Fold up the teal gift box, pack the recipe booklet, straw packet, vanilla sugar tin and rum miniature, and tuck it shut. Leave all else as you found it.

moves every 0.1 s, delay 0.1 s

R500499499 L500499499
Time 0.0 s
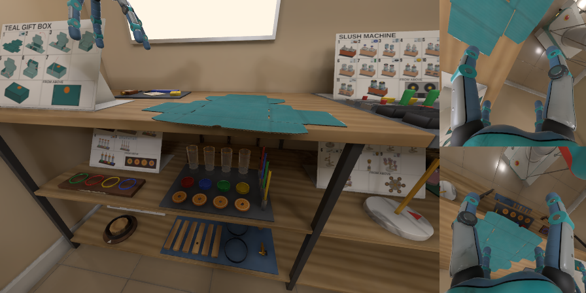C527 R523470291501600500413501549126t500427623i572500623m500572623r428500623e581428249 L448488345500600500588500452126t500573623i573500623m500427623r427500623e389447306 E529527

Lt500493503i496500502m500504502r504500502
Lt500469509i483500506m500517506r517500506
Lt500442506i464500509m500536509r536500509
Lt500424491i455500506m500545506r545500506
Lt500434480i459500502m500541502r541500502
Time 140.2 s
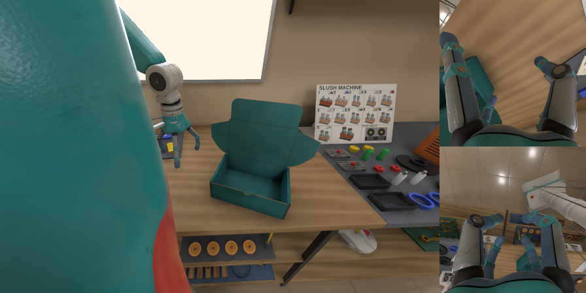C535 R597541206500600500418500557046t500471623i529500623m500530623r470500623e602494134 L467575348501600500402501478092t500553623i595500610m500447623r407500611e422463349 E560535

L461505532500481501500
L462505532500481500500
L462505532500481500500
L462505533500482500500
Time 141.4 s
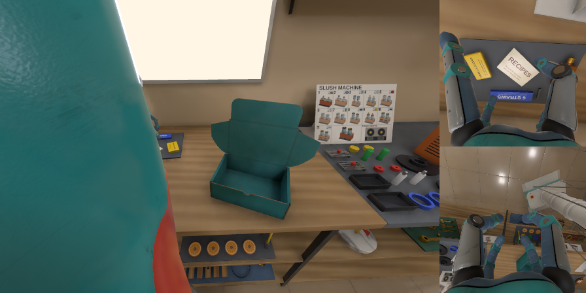C535 R597541206500600500418500557046t500471623i529500623m500530623r470500623e602494134 L419587390500600500443500418092t500553623i595500610m500447623r407500611e418478347 E560535

L494505505
hold
hold
hold
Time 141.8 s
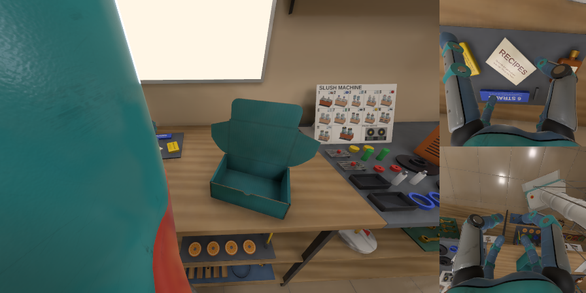C535 R597541206500600500418500557046t500471623i529500623m500530623r470500623e602494134 L416591392500600500443500418092t500553623i595500610m500447623r407500611e417481347 E560535

hold
hold
L499498500500499500500
hold
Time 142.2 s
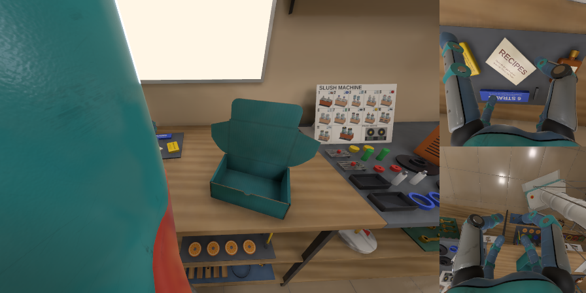C535 R597541206500600500418500557046t500471623i529500623m500530623r470500623e602494134 L416591392500600500443500418092t500553623i595500610m500447623r407500611e417481347 E560535

hold
hold
L501511499500499500500e505511502
L502524499500498500500
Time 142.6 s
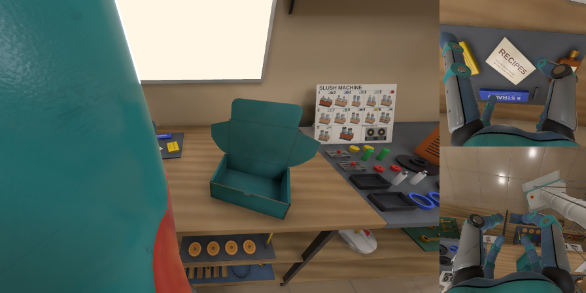C535 R597541206500600500418500557046t500471623i529500623m500530623r470500623e602494134 L416591393500600500444500417092t500553623i595500610m500447623r407500611e418483347 E560535

L503527499500498500500
L501523499500498500500
L501520499
L500516499
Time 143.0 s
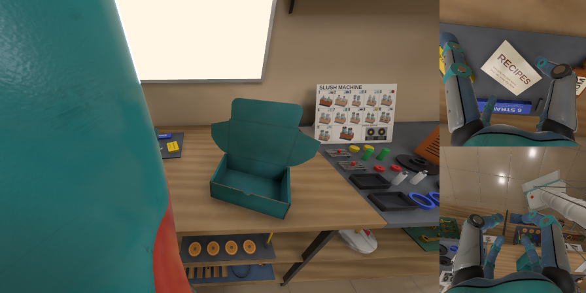C535 R597541206500600500418500557046t500471623i529500623m500530623r470500623e602494134 L417602392500600500447500415092t500553623i595500610m500447623r407500611e421494346 E560535

L499509500
hold
hold
L500498499
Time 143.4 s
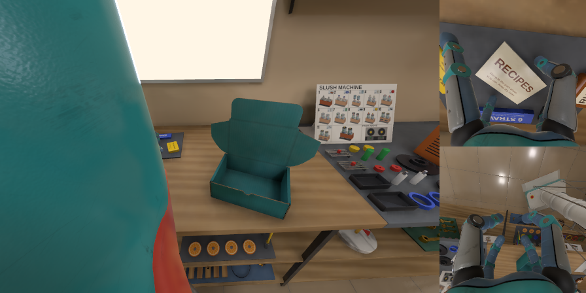C535 R597541206500600500418500557046t500471623i529500623m500530623r470500623e602494134 L417606392500600500447500415092t500553623i595500610m500447623r407500611e421497346 E560535

hold
hold
hold
L499501500
L499503500
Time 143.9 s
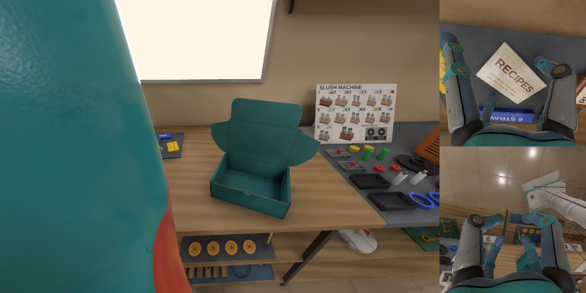C535 R597541206500600500418500557046t500471623i529500623m500530623r470500623e602494134 L417606392500600500447500415092t500553623i595500610m500447623r407500611e421497346 E560535

L500503500
L500502500
L500503500
L500499500
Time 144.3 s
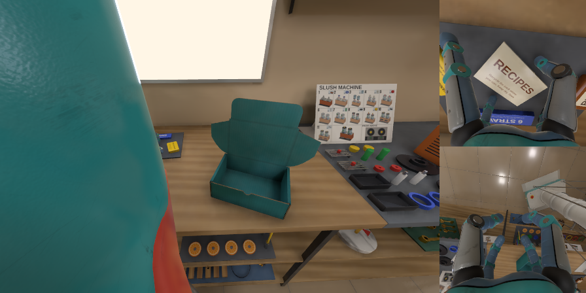C535 R597541206500600500418500557046t500471623i529500623m500530623r470500623e602494134 L417607392500600500447500415092t500553623i595500610m500448623r407500611e422499345 E560535

hold
hold
hold
hold
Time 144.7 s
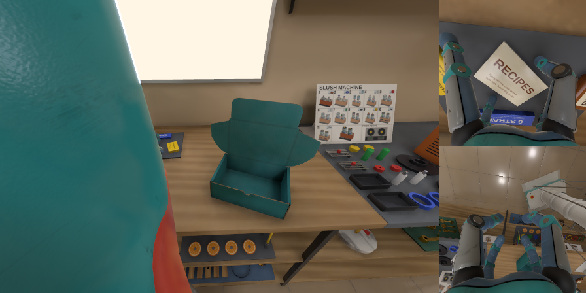C535 R597541206500600500418500557046t500471623i529500623m500530623r470500623e602494134 L417607392500600500447500415093t500553623i595500610m500447623r407500611e422499345 E560535

hold
L500499499t500498500r497500497
L500498499t500494500m500505500
hold
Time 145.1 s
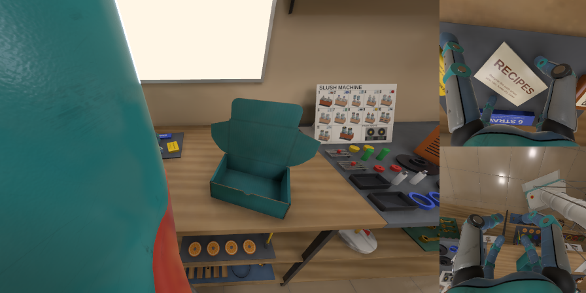C535 R597541206500600500418500557046t500471623i529500623m500530623r470500623e602494134 L417607392500600500447500415092t500552623i595500610m500447623r407500611e422498345 E560535

L499498500t500497500
Lm500505500
Lt500499500m500505500
Lt500504500m500505500
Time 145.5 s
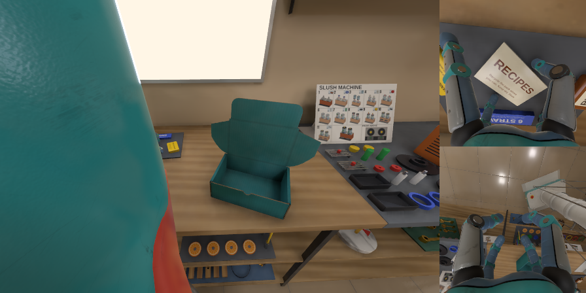C535 R597541206500600500418500557046t500471623i529500623m500530623r470500623e602494134 L417607392500600500447500415082t500548623i595500610m500453623r407500612e422498345 E560535

Lm500505500
Lt500503500m500505500
Lm500505500
Lm500505500
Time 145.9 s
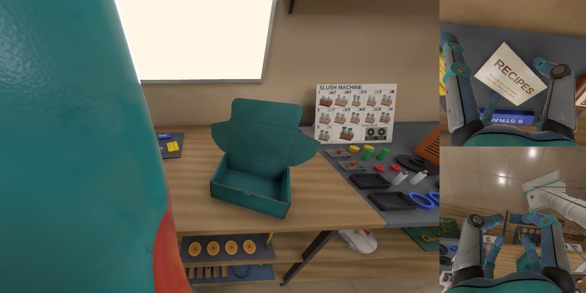C535 R597541206500600500418500557046t500471623i529500623m500530623r470500623e602494134 L417607392500600500447500415080t500551623i595500610m500458623r407500612e422498345 E560535

Lm500505500
Lm500505500
Lm500505500
Lm500506500
